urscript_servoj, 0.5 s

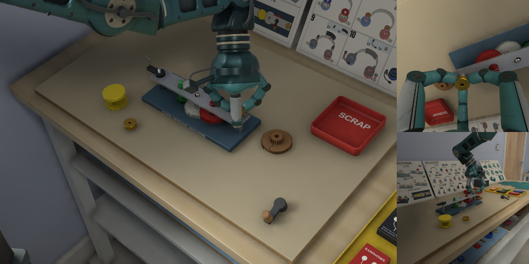R joints 43 41 32 -29 -101 -46, 369 -344 74, 0 -1 -100, 100 9 0, 22, tips 0 -21 136, 17 10 135, -16 9 135. Torso joints 813. Base. Camera -441 -454 894, 67 16 -72, 13 -99 -9
servoj([0.7513, 0.7173, 0.5641, -0.5140, -1.7606, -0.8106])
rq_move(216)
set_thumb([0.000, -0.021, 0.136])
set_index([0.017, 0.010, 0.135])
set_middle([-0.016, 0.009, 0.135])
set_torso([0.813])
set_base([0.000, 0.000, 0.0000])

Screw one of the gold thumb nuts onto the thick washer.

servoj([0.7131, 0.4848, 0.9992, -0.6979, -1.5563, -1.4438])
rq_move(209)
set_thumb([0.000, -0.023, 0.136])
set_index([0.018, 0.011, 0.136])
set_middle([-0.018, 0.011, 0.135])
set_base([0.000, 0.000, -0.0004])
